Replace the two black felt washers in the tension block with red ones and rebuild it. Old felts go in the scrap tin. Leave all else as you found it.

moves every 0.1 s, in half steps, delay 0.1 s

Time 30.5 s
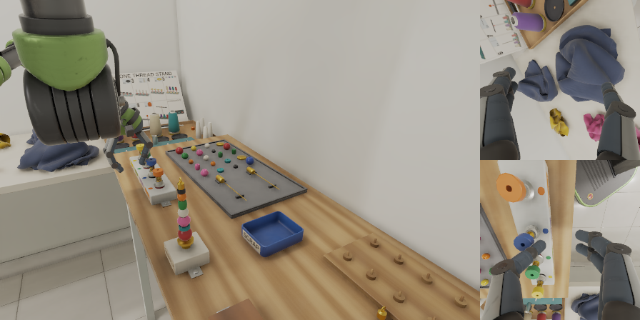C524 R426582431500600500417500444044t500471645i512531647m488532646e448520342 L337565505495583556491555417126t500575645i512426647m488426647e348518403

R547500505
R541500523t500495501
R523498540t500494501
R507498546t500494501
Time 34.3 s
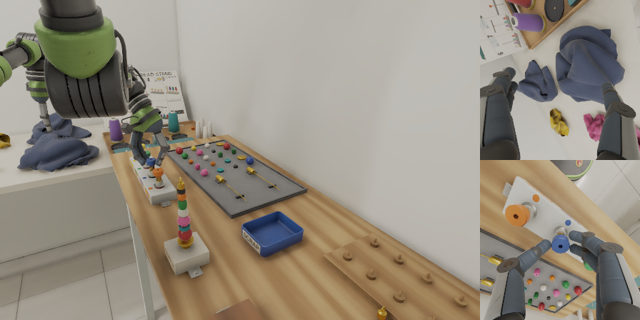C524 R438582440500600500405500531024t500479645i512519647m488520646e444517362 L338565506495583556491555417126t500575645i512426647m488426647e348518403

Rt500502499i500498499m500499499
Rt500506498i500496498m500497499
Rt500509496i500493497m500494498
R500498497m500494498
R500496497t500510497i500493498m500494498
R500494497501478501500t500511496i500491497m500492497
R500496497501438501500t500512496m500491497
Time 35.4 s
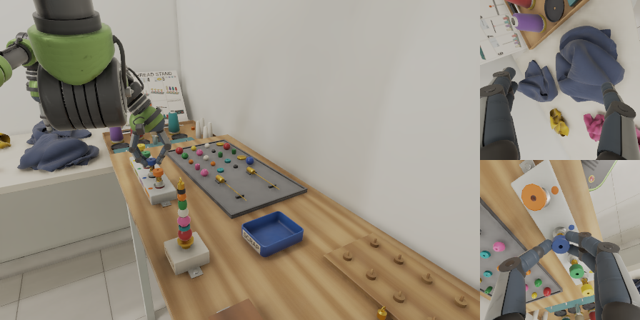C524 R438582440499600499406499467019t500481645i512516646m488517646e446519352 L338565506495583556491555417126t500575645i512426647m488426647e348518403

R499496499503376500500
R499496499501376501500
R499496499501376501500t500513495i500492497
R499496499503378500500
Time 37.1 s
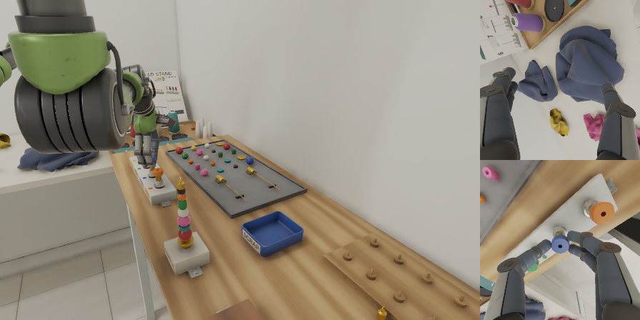C524 R437582440499600499478499402026t500477645i512520647m488520646e451521338 L338565506495583556491555417126t500575645i512426647m488426647e348518403

R501498499500618500500
R501500499501624499500i500502500m500501500
R501498499501626499500i500503500m500501500
R501498499500624500500m500502500
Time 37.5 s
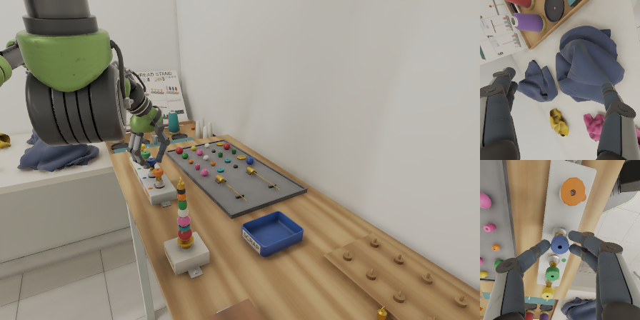C524 R437582440499600500419499441029t500476645i512522647m488522646e448520347 L338565506495583556491555417126t500575645i512426647m488426647e348518403

R501498499500624500500
R500498497499624499500t500499500
R501498496499620499500
R501498496499586499500
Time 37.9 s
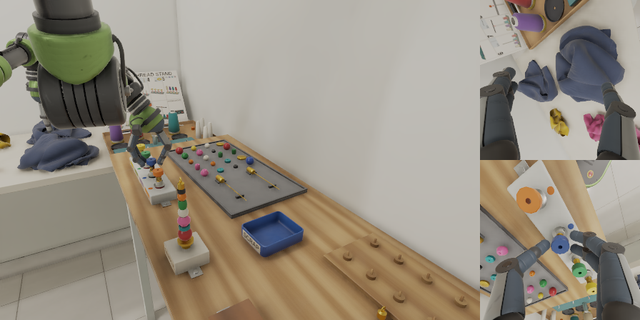C524 R437582440500600501401500512031t500476645i512523647m488523646e444518359 L338565506495583556491555417126t500575645i512426647m488426647e348518403

R503498497497546500500
R500498497499514501500
hold
hold
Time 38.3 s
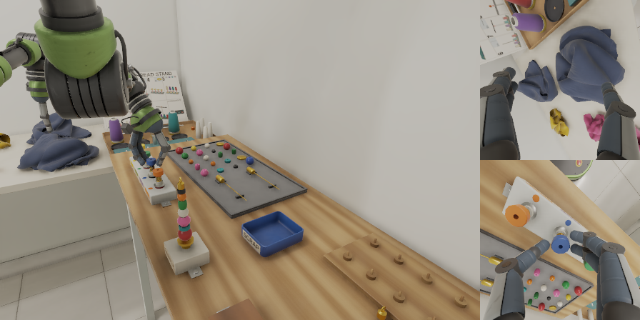C524 R437582440500600500405500532031t500475645i512523647m488523646e444517362 L338565506495583556491555417126t500575645i512426647m488426647e348518403

Rt500503500i500497500m500498500
Rt500504500i500495500m500496500
Rt500504500i500495500
Rt500504500i500496500m500496500
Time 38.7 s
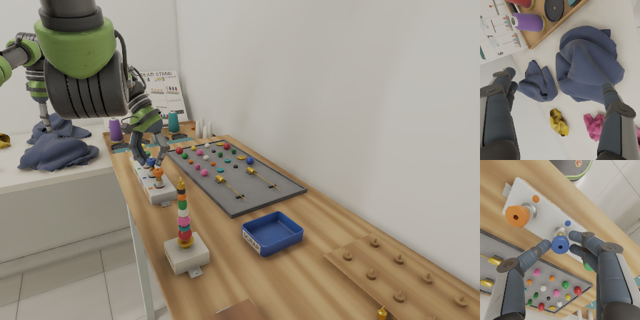C524 R437582440500600500405500531025t500478645i512520647m488520646e444517362 L338565506495583556491555417126t500575645i512426647m488426647e348518403

Rt500501499i500499499m500500501
Rt500508497i500495498m500496499
Rt500514494i500490496m500491496
Rt500518493i500487495m500487495
R501498499t500518492i500487495m500487495
R501496499t500519492i500486495m500487495
R501494499500496500500
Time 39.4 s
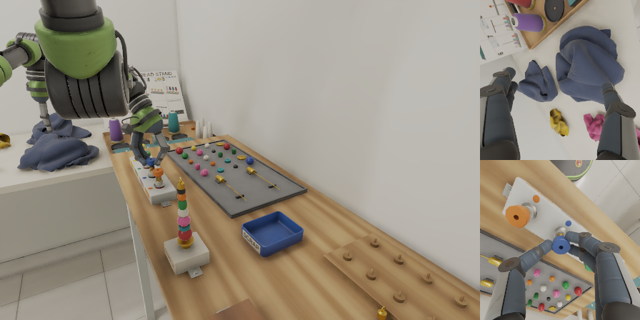C524 R438582439499600500405499531019t500482644i512516645m488518645e444517362 L338565506495583556491555417126t500575645i512426647m488426647e348518403

R500494500500464500500
R500494500500422500500t500518493
R500494500503390500500
R499494499503378500500
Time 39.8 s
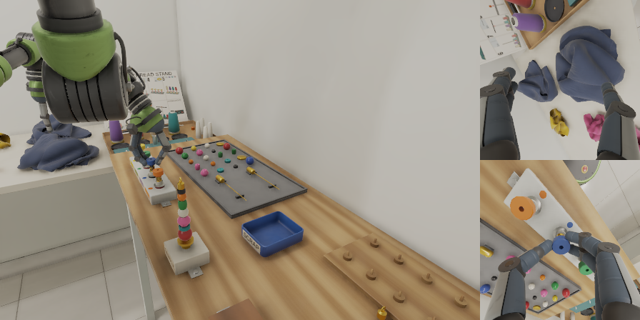C524 R438582440499600499400499496018t500482644i512516645m488518645e445518357 L338565506495583556491555417126t500575645i512426647m488426647e348518403

R499498499503376500500
R500500497501376499500
R501500499503376500500
R501498499503376500500t500516494m500487496
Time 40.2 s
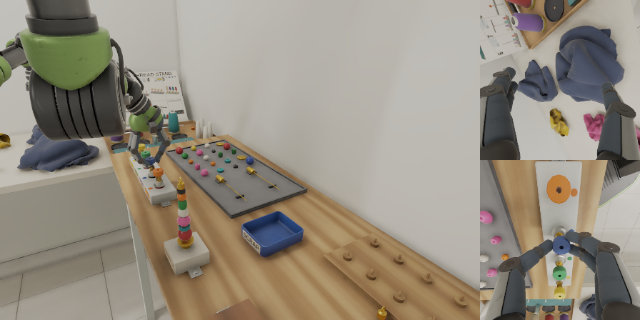C524 R437582440499600499430499429018t500482644i512516646m488518645e449520345 L338565506495583556491555417126t500575645i512426647m488426647e348518403

R501498499503378500500
R501498499503384500500
R503496500503414500500
R503492500
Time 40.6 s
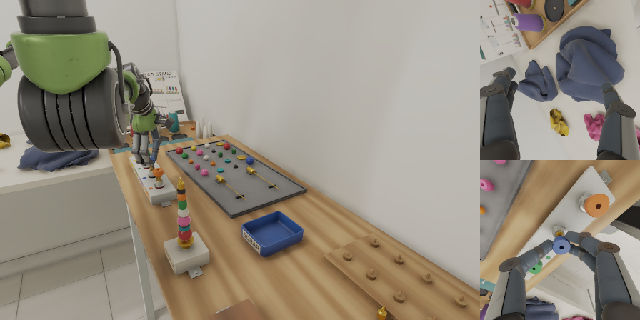C524 R437582440500600499491499400018t500482644i512516646m488518646e451521338 L338565506495583556491555417126t500575645i512426647m488426647e348518403

R501492499t500515494i500487495
R500494497501496501500
hold
hold
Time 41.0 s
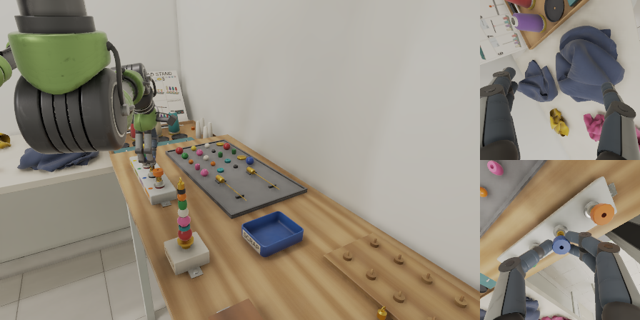C524 R437581440499600500498500400018t500482644i512516646m488518646e451521337 L338565506495583556491555417126t500575645i512426647m488426647e348518403

hold
R503494497
R503486497
R501476499
R503468497
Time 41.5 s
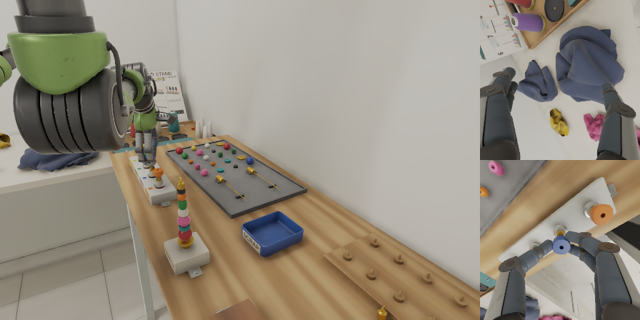C524 R437579440499600500498500400018t500482644i512516646m488518646e451521337 L338565506495583556491555417126t500575645i512426647m488426647e348518403

R516466491499506499500
R537470482500512500500
R571482469500522500500
R597492461500530500500
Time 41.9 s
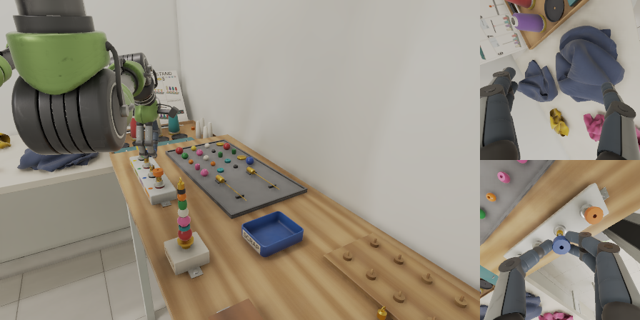C524 R441574439499600500494500400018t500482644i512516646m488518646e451521334 L338565506495583556491555417126t500575645i512426647m488426647e348518403

R615500456500536500500
R621504452499538499500
R623506452499538499500
R623506452499538499500
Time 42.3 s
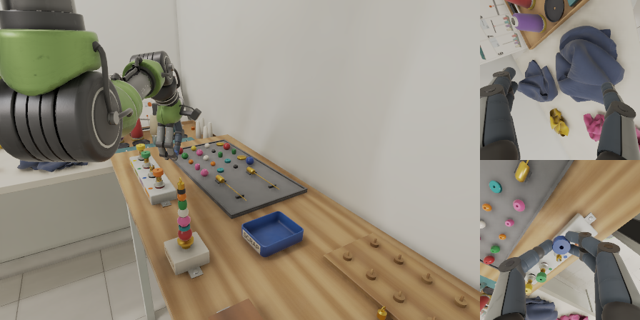C524 R460574431499600500473500404018t500482644i512516646m488518646e450520328 L338565506495583556491555417126t500575645i512426647m488426647e348518403

R623506449501538499500
R622506448500538497500
R622506445500538497500
R620506444499538499500
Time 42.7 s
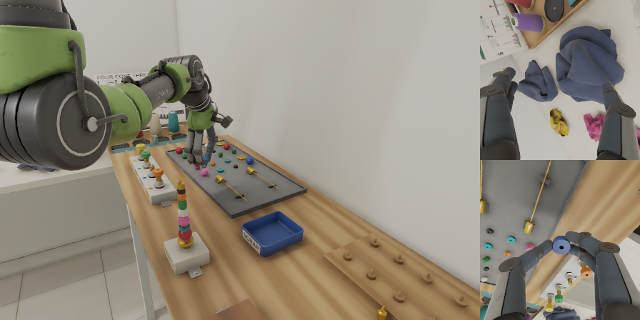C524 R482575423499600500452500412018t500482644i512516646m488518646e447520325 L338565506495583556491555417126t500575645i512426647m488426647e348518403

R619506440499538499500
R617506436499538499500
R615506431500540497500
R612508429500540497500
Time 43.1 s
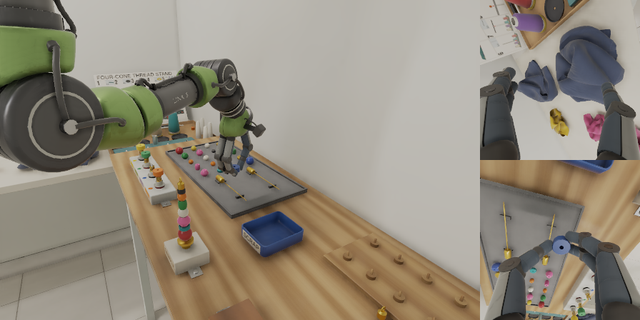C524 R502576413499600500433499426018t500482644i512516646m488518646e445520327 L338565506495583556491555417126t500575645i512426647m488426647e348518403

R609506426500540497500
R609506423499538499500
R609506423499538499500
R609506423499538499500
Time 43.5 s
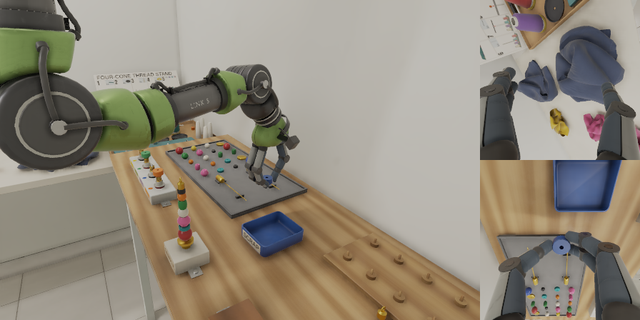C524 R522578400499600500417499444018t500482644i512516646m488518646e446520331 L338565506495583556491555417126t500575645i512426647m488426647e348518403

R609506423499538499500
R609504423499538499500
R608506422499538499500
R608506422500538497500
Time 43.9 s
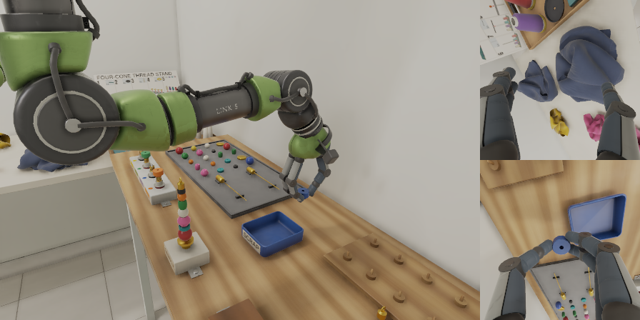C524 R541579387499600500407499464018t500482644i512516646m488518646e452521337 L338565506495583556491555417126t500575645i512426647m488426647e348518403

R608506422500538497500
R609504420499540499500
R608504422499540499500
R606506423499538499500
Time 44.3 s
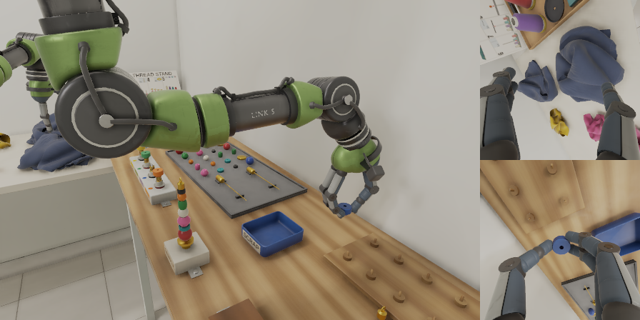C524 R559580374499600500401499487018t500482644i512516646m488518646e464520341 L338565506495583556491555417126t500575645i512426647m488426647e348518403

R597514428499534499500
R584522436499530499500t500514495
R557528457500522500500
R531530474
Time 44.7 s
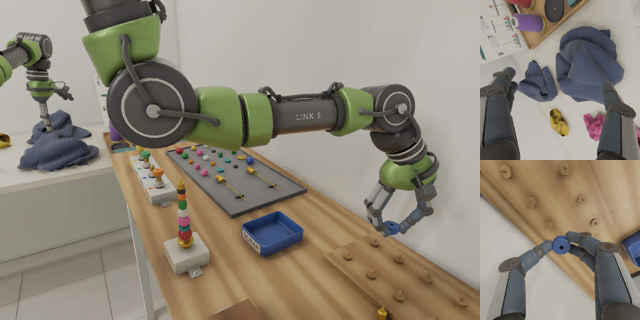C524 R576583362499600500400499507018t500482644i512516646m488518646e477517342 L338565506495583556491555417126t500575645i512426647m488426647e348518403

R511520491
hold
R499500499500500497500
hold
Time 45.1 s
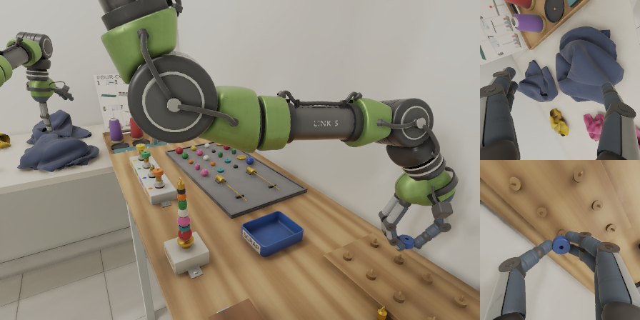C524 R579587360499600500401499511019t500482644i512516646m488518646e479516342 L338565506495583556491555417126t500575645i512426647m488426647e348518403

hold
R496504499
R493512499
R493522499
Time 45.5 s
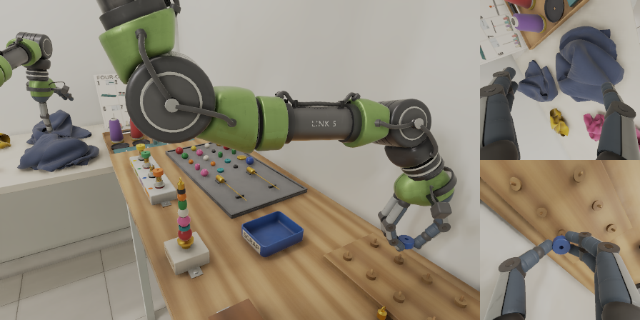C524 R579587360500600500401500511019t500482644i512516646m488518646e478516342 L338565506495583556491555417126t500575645i512426647m488426647e348518403

R494526500
R497524500
R499520499
R501516499
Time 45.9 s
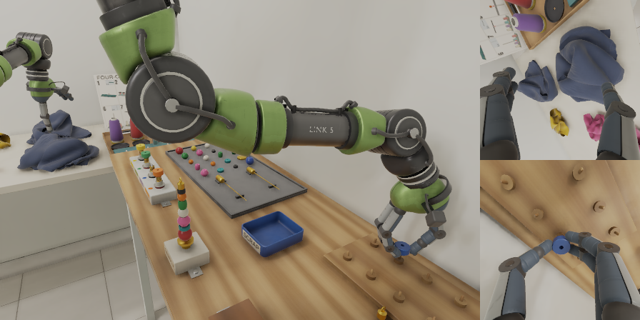C524 R578592360499600500401499511019t500482644i512516646m488518646e479516343 L338565506495583556491555417126t500575645i512426647m488426647e348518403

R500512497
R499508499
hold
hold
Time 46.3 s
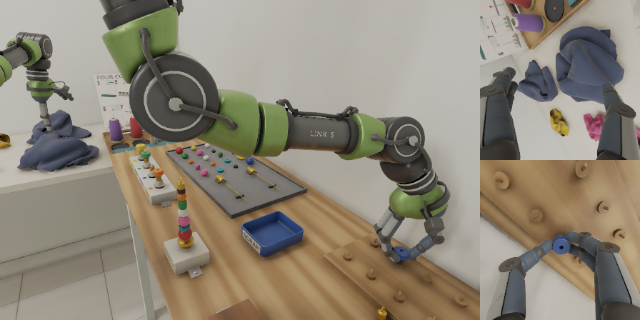C524 R578594360500600500401500511019t500482644i512516646m488518646e479516343 L338565506495583556491555417126t500575645i512426647m488426647e348518403

hold
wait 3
R496498499
hold
hold
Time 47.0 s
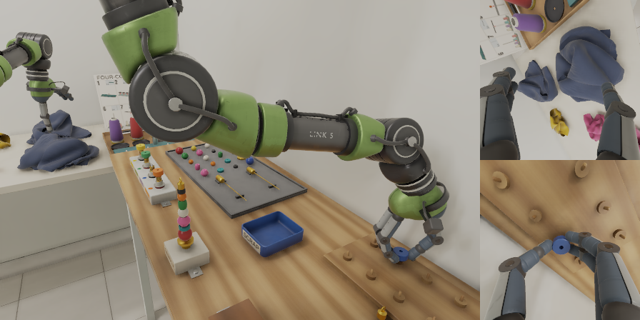C524 R578594360500600500401500511019t500482644i512516646m488518646e479516343 L338565506495583556491555417126t500575645i512426647m488426647e348518403

hold
Rt500510497i500490497m500491497
R499500499t500503499i500497499m500497499
Rt500499500i500501500m500501500
R500496500t500498500i500502500m500502500
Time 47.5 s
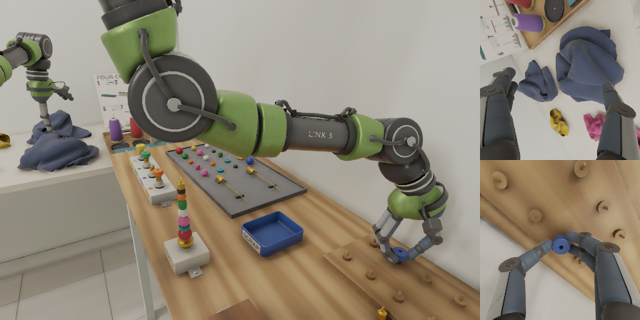C524 R578594360500600500401500511020t500480644i512517646m488518646e479516343 L338565506495583556491555417126t500575645i512426647m488426647e348518403

R500490500t500497500i500503500m500503500
R499484499i500503500m500503500
R499476499
R496468499t500499500i500503500m500502500
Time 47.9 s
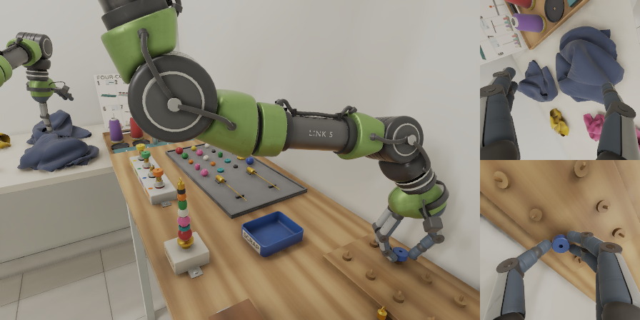C524 R578593360500600500401500511026t500477644i512520646m488522646e479516342 L338565506495583556491555417126t500575645i512426647m488426647e348518403

R482462508500498500500t500498500i500503500m500502500
R461462519500496500500t500498501i500503501
R431470538500490503500t500498501
R408478552500486503500
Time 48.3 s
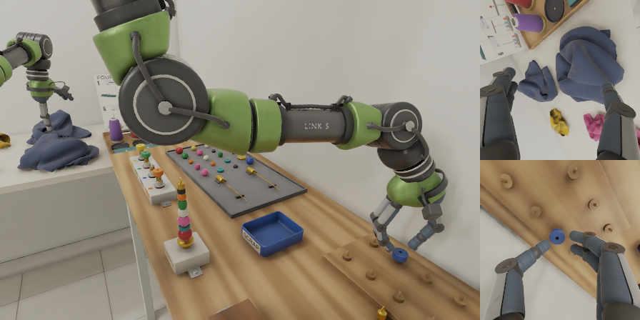C524 R574587362500600500400500509031t500476645i512523646m488523646e473518342 L338565506495583556491555417126t500575645i512426647m488426647e348518403

R391486561500484503500i500501500
R386488564500484503500
R384488563500484503500
R384488563500484503500m500501501
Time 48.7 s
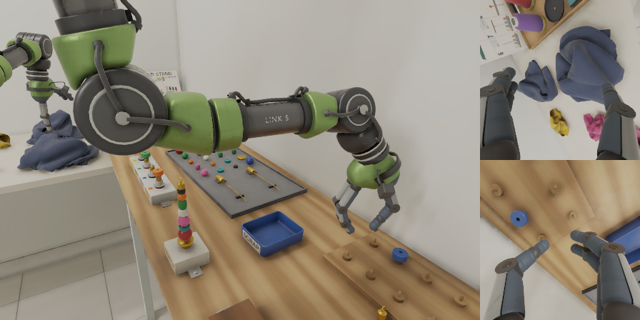C524 R556584373498600500400498500032t500475645i512524647m488524646e458520339 L338565506495583556491555417126t500575645i512426647m488426647e348518403

R386490564500484503500
R386490564502484504500
R386490564502484504500
R386490564502484504500
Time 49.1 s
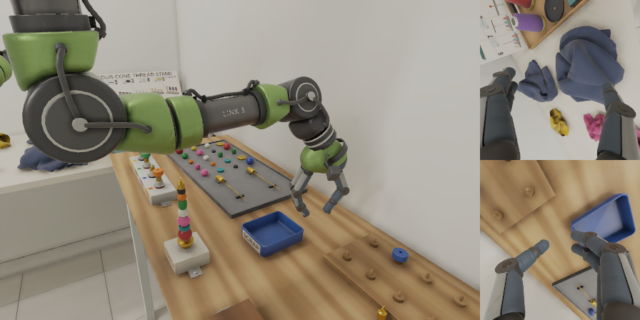C524 R536582385497600499401497490033t500475645i512524647m488525647e448521333 L338565506495583556491555417126t500575645i512426647m488426647e348518403

R386490564500484503500
R386488564500484503500
R386488564500484503500
R386488564502482504500
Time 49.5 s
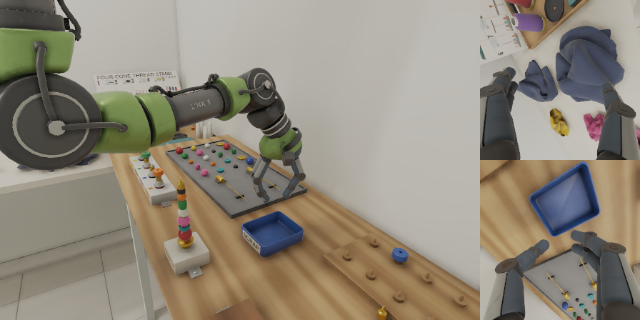C524 R516580396496600498402496481033t500475645i512524647m488525647e444520327 L338565506495583556491555417126t500575645i512426647m488426647e348518403

R386490564502482504500
R386490564502484504500
R387490566500484503500
R387488566500484503500
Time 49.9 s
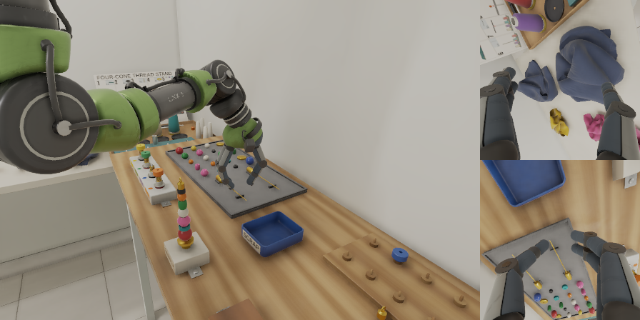C524 R496578407495600498405495471033t500475645i512524647m488525647e446520324 L338565506495583556491555417126t500575645i512426647m488426647e348518403

R386488564500484503500
R385488566500484506500
R385490566500484506500
R386490567499484504500
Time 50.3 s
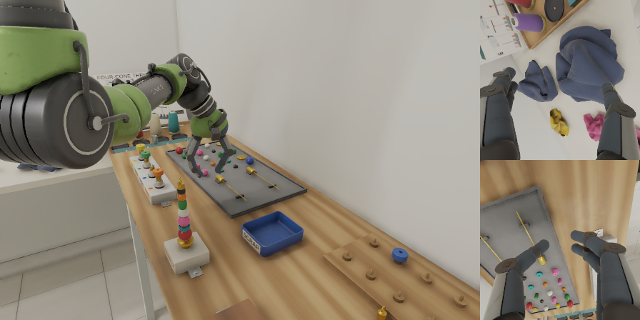C524 R476577419494600497408494461033t500475645i512524647m488525647e450520329 L338565506495583556491555417126t500575645i512426647m488426647e348518403

R386492564500484503500
R385490566500482503500
R386492564500482503500
R389496564499484504500
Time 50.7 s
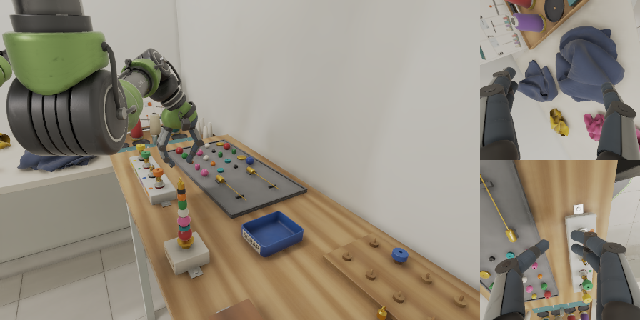C524 R456575430494600496412493452033t500475645i512524647m488525647e451521339 L338565506495583556491555417126t500575645i512426647m488426647e348518403

R405510555499486504500
R423526544500490503500
R453546525500494503500
R477558511
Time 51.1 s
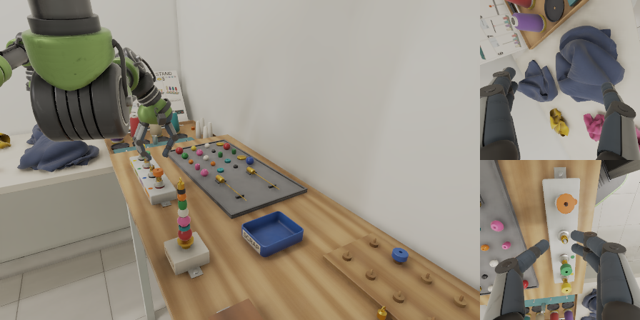C524 R439578440493600495417491445033t500475645i512524647m488525647e448520349 L338565506495583556491555417126t500575645i512426647m488426647e348518403

R494552500
R500536497
R503518497
hold
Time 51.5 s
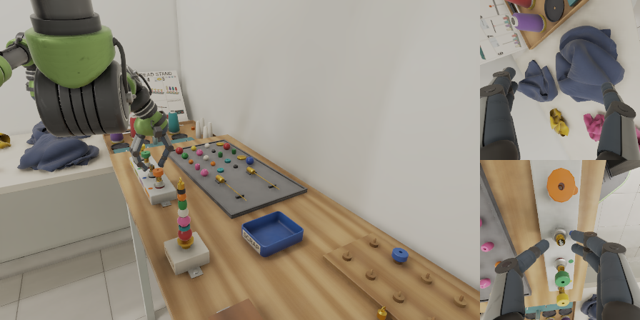C524 R438586441492600495417491445033t500475645i512524647m488525647e448519350 L338565506495583556491555417126t500575645i512426647m488426647e348518403

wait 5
R503500497
hold
hold
hold
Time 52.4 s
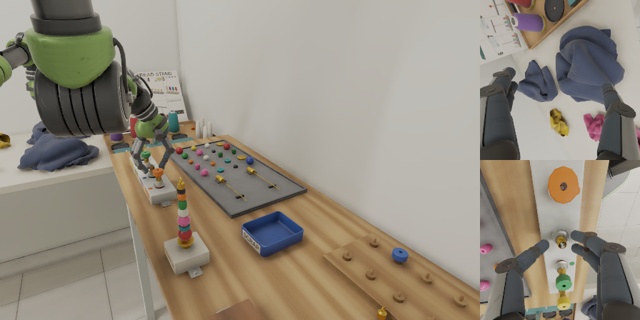C524 R438587441492600495417491445033t500475645i512524647m488525647e448520350 L338565506495583556491555417126t500575645i512426647m488426647e348518403

Rt500504500i500496500m500495500
Rt500505500i500495500m500494500
Rt500505500i500495500m500494500
Rt500505500i500495500m500494500
Rt500505500i500495500m500494500
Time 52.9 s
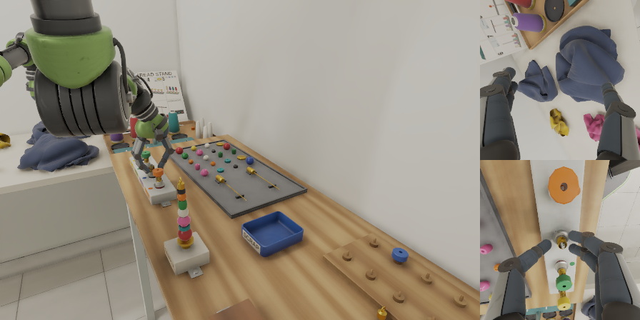C524 R438587440492600495417491445023t500480645i512520647m488519647e448520350 L338565506495583556491555417126t500575645i512426647m488426647e348518403

Rt500505500i500495500m500494500
Rt500505500i500495500m500494499
Rt500505500i500495500m500494499
Rt500505500i500495500m500494500
